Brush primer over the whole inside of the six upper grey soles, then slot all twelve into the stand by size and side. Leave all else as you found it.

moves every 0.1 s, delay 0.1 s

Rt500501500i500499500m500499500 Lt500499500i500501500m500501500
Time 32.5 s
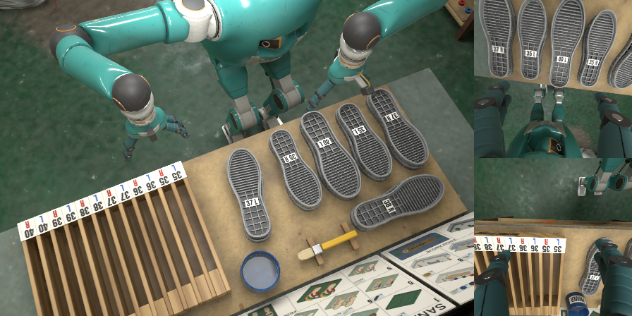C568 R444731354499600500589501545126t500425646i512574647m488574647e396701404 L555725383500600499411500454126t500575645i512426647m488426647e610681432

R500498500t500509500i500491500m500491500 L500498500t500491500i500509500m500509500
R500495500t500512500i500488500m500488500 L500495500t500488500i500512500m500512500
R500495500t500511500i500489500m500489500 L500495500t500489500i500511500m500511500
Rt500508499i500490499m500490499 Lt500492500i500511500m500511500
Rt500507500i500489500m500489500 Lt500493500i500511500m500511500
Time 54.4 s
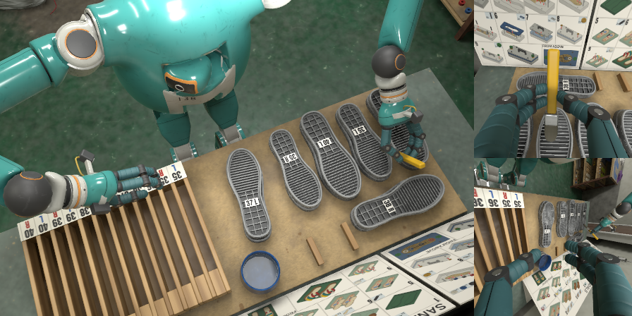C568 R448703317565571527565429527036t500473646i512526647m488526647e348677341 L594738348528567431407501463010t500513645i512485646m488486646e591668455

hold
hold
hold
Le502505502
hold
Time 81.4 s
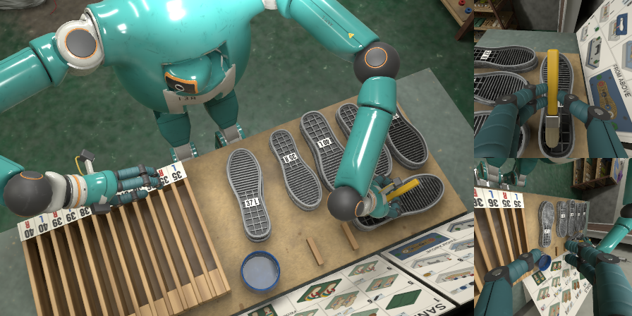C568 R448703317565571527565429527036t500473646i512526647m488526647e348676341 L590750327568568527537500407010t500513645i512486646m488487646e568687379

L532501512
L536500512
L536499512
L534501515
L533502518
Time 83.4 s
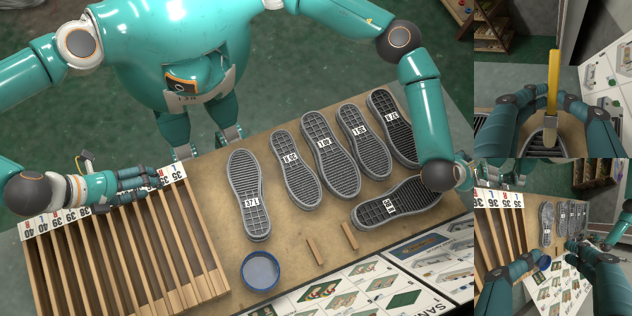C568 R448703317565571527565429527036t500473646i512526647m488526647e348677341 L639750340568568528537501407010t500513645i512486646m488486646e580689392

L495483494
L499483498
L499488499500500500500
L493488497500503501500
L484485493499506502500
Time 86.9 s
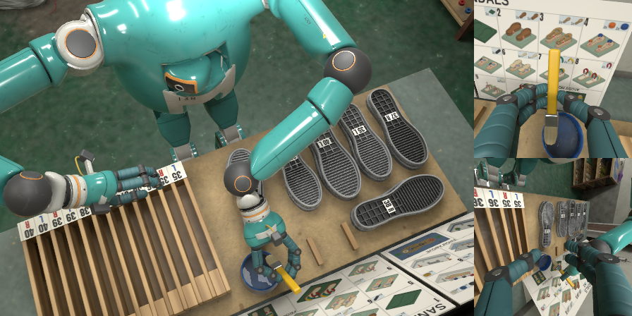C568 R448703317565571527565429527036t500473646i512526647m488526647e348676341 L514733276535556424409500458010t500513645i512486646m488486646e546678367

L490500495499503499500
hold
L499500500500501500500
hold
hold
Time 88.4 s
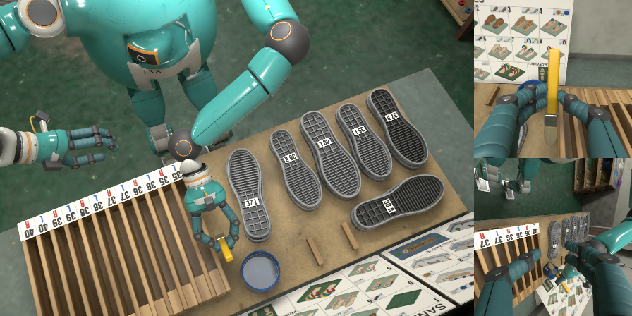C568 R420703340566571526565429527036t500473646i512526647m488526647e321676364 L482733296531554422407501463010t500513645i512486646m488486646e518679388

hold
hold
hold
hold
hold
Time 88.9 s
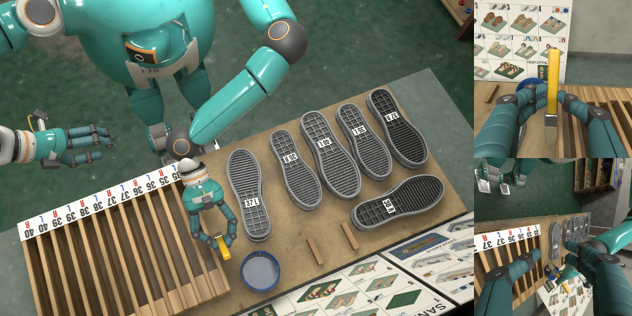C568 R421703339566571526566429526036t500473646i512526647m488526647e321677364 L483733295531554422407501463010t500513645i512486646m488486646e518679387

hold
hold
hold
hold
L507500495
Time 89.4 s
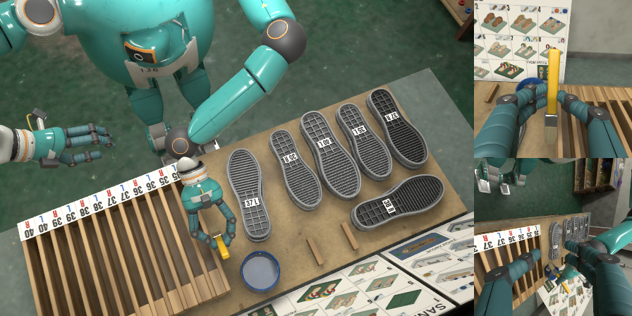C568 R421703340566571526566429526036t500473646i512526647m488526647e321677364 L483733296531554422407501463010t500513645i512486646m488486646e518679388

L516500487
L530501476
L541500468
L547500464500499500500
L545499465
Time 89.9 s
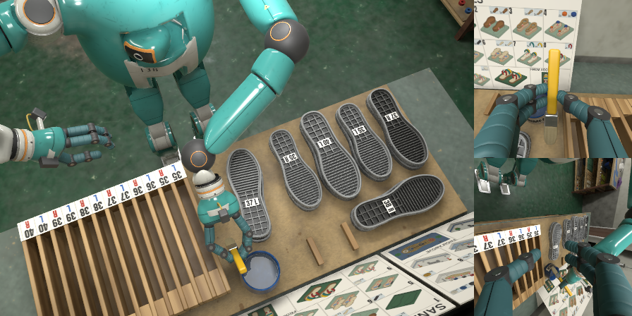C568 R421703340566571526566429526036t500473646i512526647m488526647e321677364 L497733284532554422407501463010t500513645i512486646m488486646e520682388

L533500474
L521499484
L509500492
hold
L500500500
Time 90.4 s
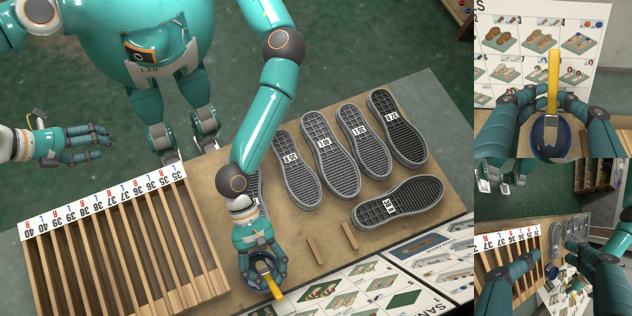C568 R421703340566571526566429526036t500473646i512526647m488526647e321677364 L510733274532554422407501463010t500513645i512486646m488486646e519685387

hold
L500501500
L500505500499500500500
L500512500
L500522501499499500500
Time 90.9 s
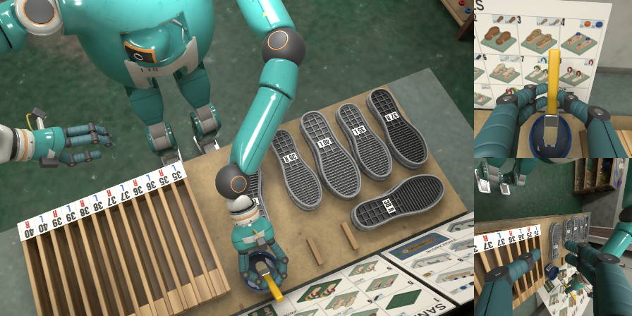C568 R421703340566571526566429526036t500473646i512526647m488526647e321677364 L511735274532554422407501463010t500513645i512486646m488486646e519687387

L500530501498499500500
L499535501
L500533501498500500500
L500521501
hold
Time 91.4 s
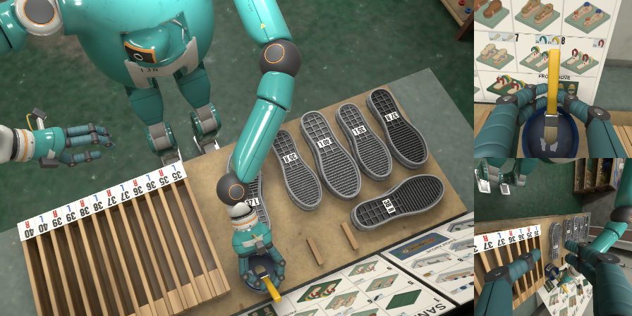C568 R421703339566571526566429526036t500473646i512526647m488526647e321677364 L511751274533552421408500462010t500513645i512486646m488486646e517697387

L500489500
L500476500
L500466500
L502465502e506474502
L510470509e516474507
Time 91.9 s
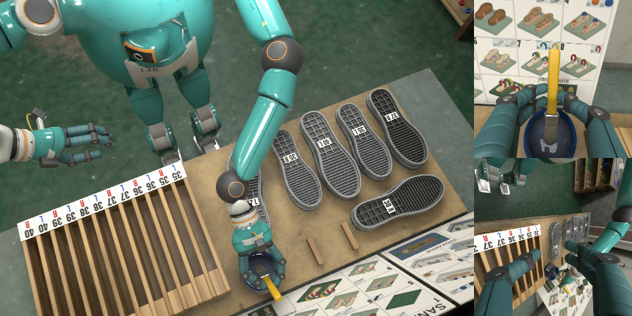C568 R421703340566571526566429526036t500473646i512526647m488526647e321676364 L510741275533551421408500462010t500513645i512486646m488486646e520689387

L519478519501500500500
L532490532503500501500
L541496541503500501500
L546502547503500501500
L547504548503500501500
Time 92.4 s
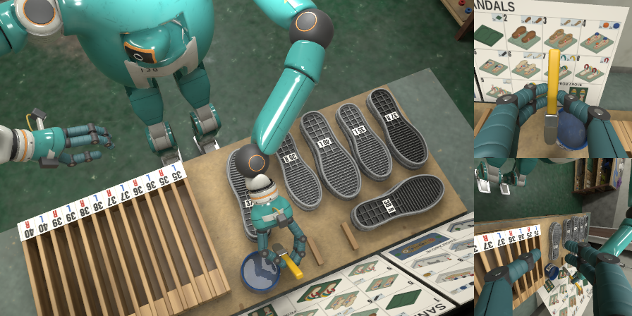C568 R421703339566571526566429526036t500473646i512526647m488526647e321677364 L523733287532554422408500462010t500513645i512486646m488486646e536680397

L548503548503500501500e541489545
L547504548503500501500e536489547
L547504548503500501500e532491549
L547504548503500502500e528493551
L547503548503500502500e523492553
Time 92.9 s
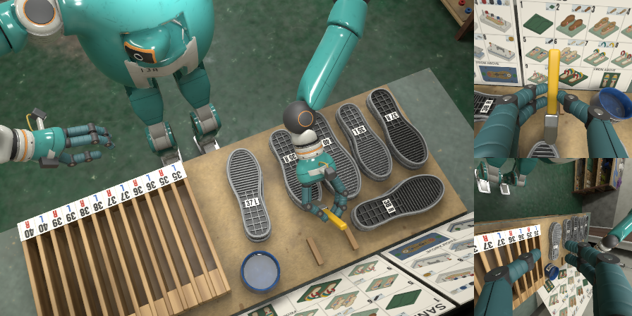C568 R421703339566571526566429526036t500473646i512526647m488526647e321677364 L548735314531558425408500462010t500513645i512486646m488486646e558675422

L547503548503500501500e518492553
L547504547503500501500e513492550
L547505547503500501500
L545503546503500501500
L542502543503500501500
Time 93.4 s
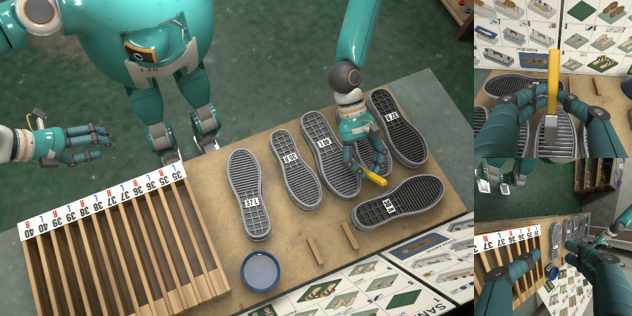C568 R421704339566571526566429526036t500473646i512526647m488526647e321677364 L574737340530563428407500462010t500513645i512486646m488486646e567671450

L531502531502500501500
L520502519
L509501509501500500500
hold
hold
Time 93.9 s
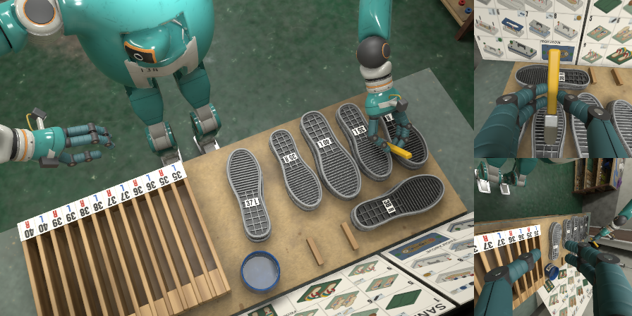C568 R421703339566571526566429526036t500473646i512526647m488526647e321677364 L588738355529565430407500462010t500513645i512486646m488486646e568670464

Li500519491
hold
hold
Le502506502
hold
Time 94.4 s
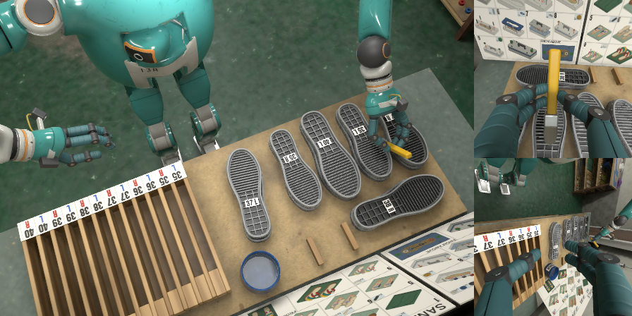C568 R421703340566571526566429526036t500473646i512526647m488526647e321677364 L588738355529565430407500462010t500513645i512486646m488486646e568671464

hold
L500497499
hold
hold
hold
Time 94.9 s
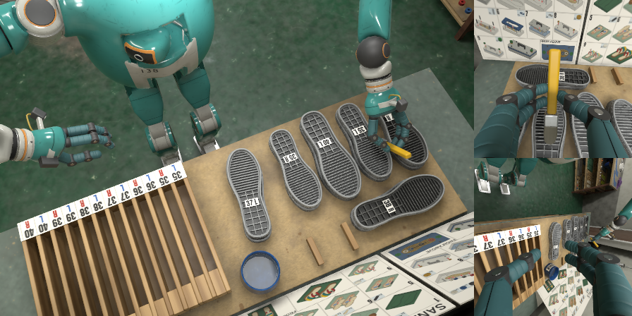C568 R421703340566571526566429527036t500473646i512526647m488526647e321677364 L588738355529565430407500462010t500513645i512486646m488486646e568672465

hold
hold
hold
hold
hold
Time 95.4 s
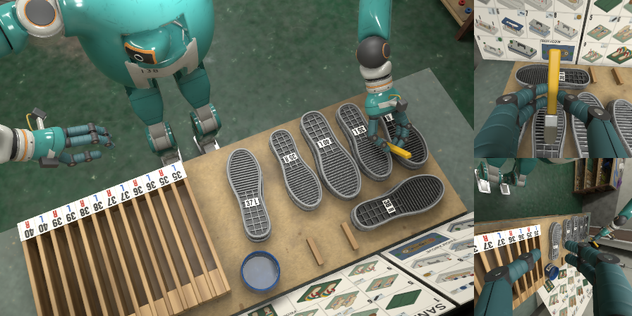C568 R421703340566571526566429526036t500473646i512526647m488526647e321677364 L588738355529565430407500462010t500513645i512486646m488486646e568672465

hold
L500500501500500501500
hold
hold
hold
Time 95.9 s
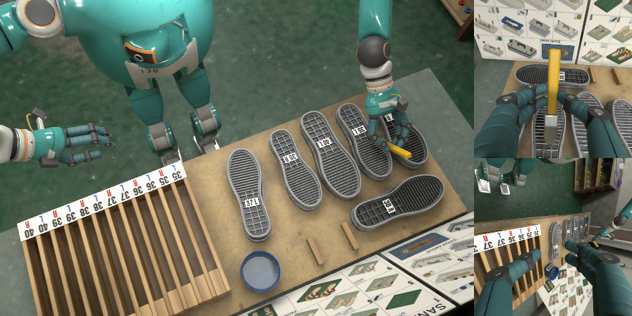C568 R421703340566571526566429526036t500473646i512526647m488526647e321677364 L588738355528566430407499462010t500513645i512486646m488486646e568672465

hold
hold
hold
hold
hold
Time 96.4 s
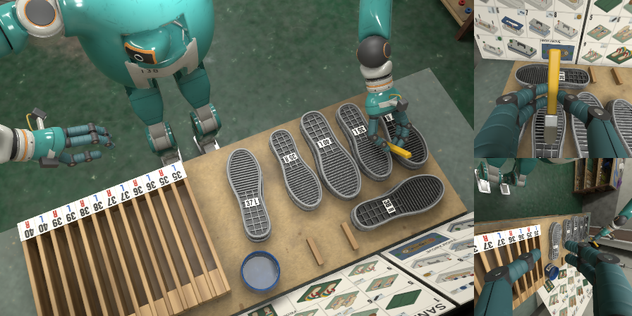C568 R421703340566571526566429526036t500473646i512526647m488526647e321677364 L588738355528566430407499462010t500513645i512486646m488486646e568672465

L500507504501500500500
L500513509
L500518510501500500500
L499520508
L499520504
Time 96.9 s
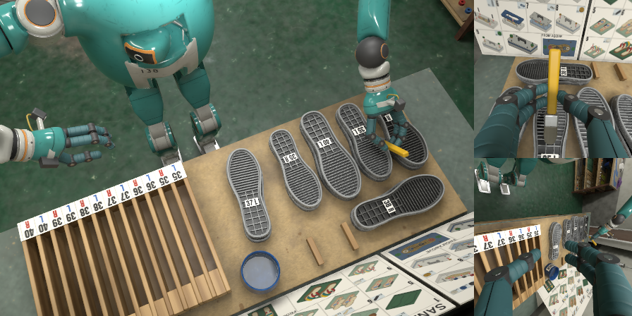C568 R421703340566571526566429526036t500473646i512526647m488526647e321677364 L588743358528566431408500462010t500513645i512486646m488486646e568673466

L500518499
L506512488
L512506477
L517502470
L520501470e498502468
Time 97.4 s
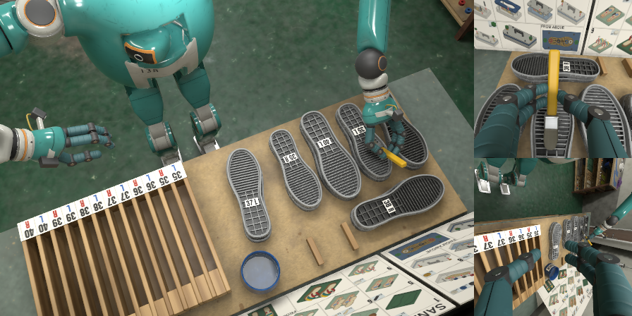C568 R421703340566571526566429526036t500473646i512526647m488526647e321677364 L591751352528567431407500462010t500513645i512486646m488486646e569677456

L517500470e496500467
L513498471
L506492485
L498486503
L488485530
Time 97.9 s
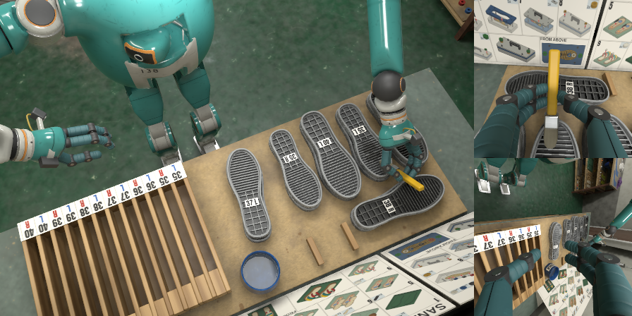C568 R421703339566571526566429526036t500473646i512526647m488526647e321677364 L598750340528567431407500462010t500513645i512486646m488486646e567677445

L477488551
L471493564
L468497568
L471502562
L476507550
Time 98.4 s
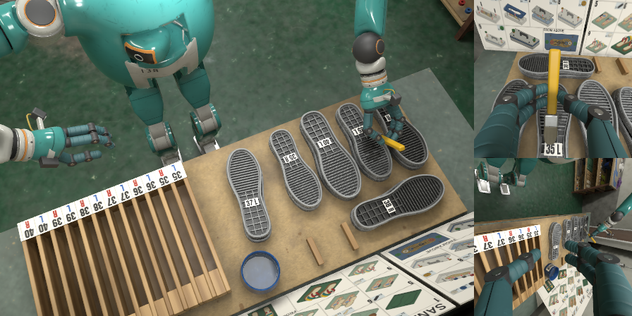C568 R421703340566571526566429526036t500473646i512526647m488526647e321677364 L586745366529566431408500462010t500513645i512486646m488486646e567672473

L485514531
L492517513
L494512500
L492505494
L494501489
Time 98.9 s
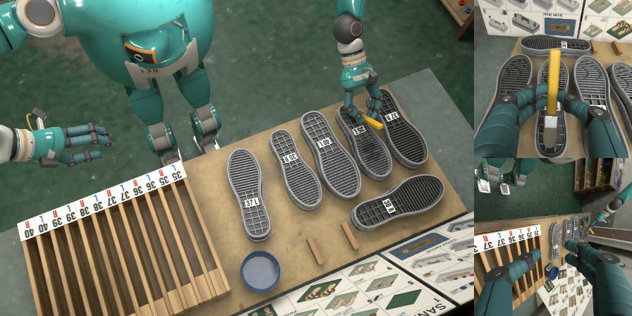C568 R421703339566571526566429526036t500473646i512526647m488526647e321677364 L578750380528566431407500462010t500513645i512486646m488486646e565671484

L500500484
L510500475
L516500467e505502468
L517500463
L516499461
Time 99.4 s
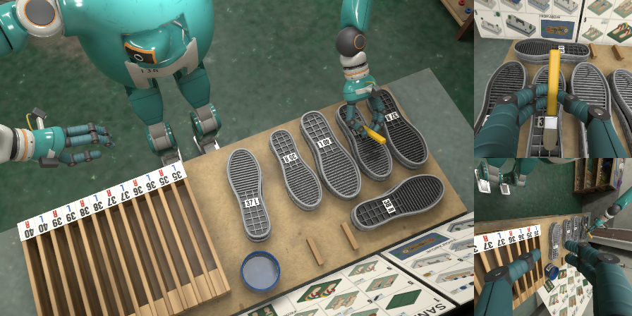C568 R421703340566571526566429526036t500473646i512526647m488526647e321677364 L581751368528567431407500462010t500513645i512486646m488486646e568673470

L511502461
L507501459
L507500459
L509500461
L511500468e495501468
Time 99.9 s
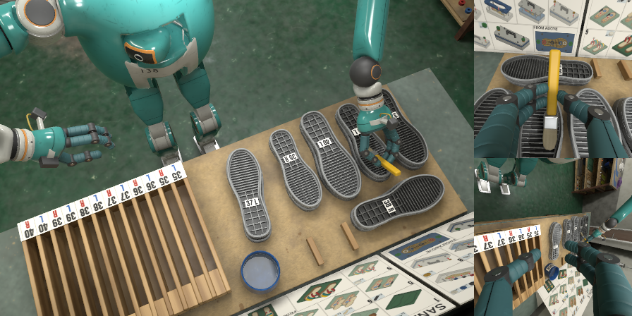C568 R421703340566571526566429526036t500473646i512526647m488526647e321677364 L587751346528567431407500462010t500513645i512486646m488486646e568676449

L513500476
L515500482
L515501486
L515500490
L514500495
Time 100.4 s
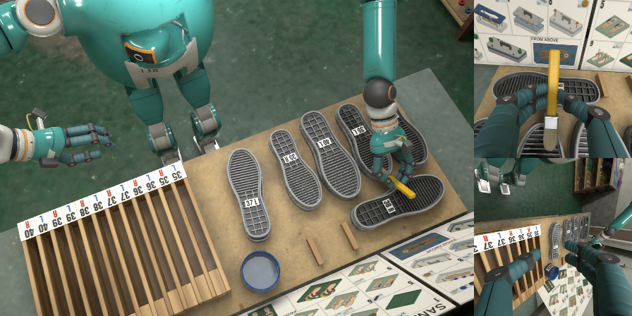C568 R421703340566571526566429526036t500473646i512526647m488526647e321677364 L593751335528567431407500462010t500513645i512486646m488486646e566675440

L513500502
L511499509
L508500515
L505499517
L503491513
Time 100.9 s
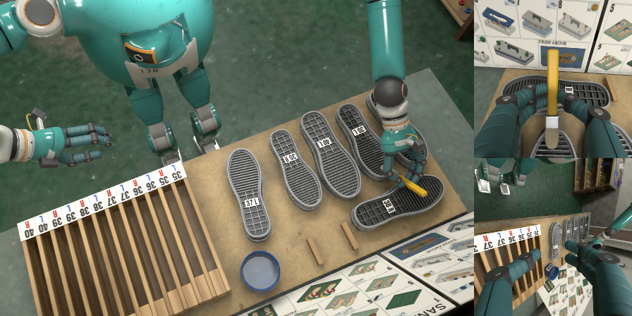C568 R421703340566571526566429526036t500473646i512526647m488526647e321677364 L599751338528567431407500462010t500513645i512486646m488487646e566674442

L500483507
L495484507
L490488514
L482487524
L477483531
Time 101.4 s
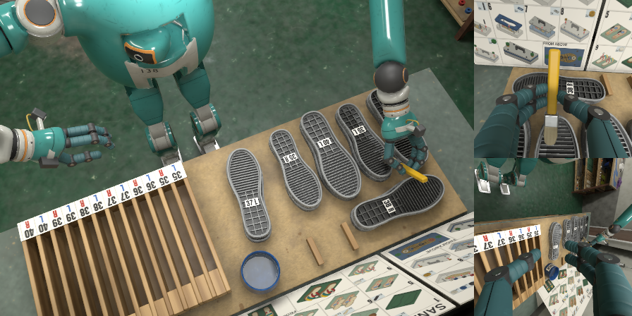C568 R421703339566571526566429526036t500473646i512526647m488526647e321677364 L596744345528567431408500462010t500513645i512486646m488486646e567671453

L480485528
L486491519
L492496508
hold
hold
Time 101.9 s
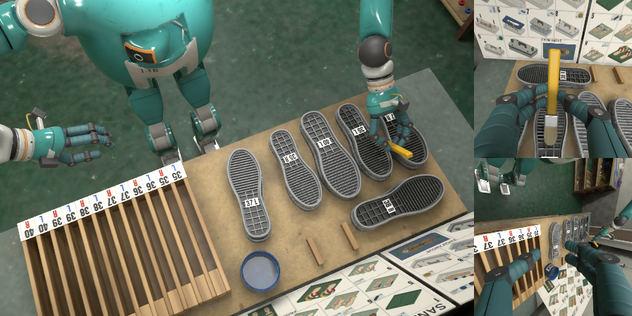C568 R421703340566571526566429526036t500473646i512526647m488526647e321677364 L588738356528566431407500462010t500513645i512486646m488486646e567669464

hold
L496503512499500500500
L491506525499499499500
L486510539
L482512547
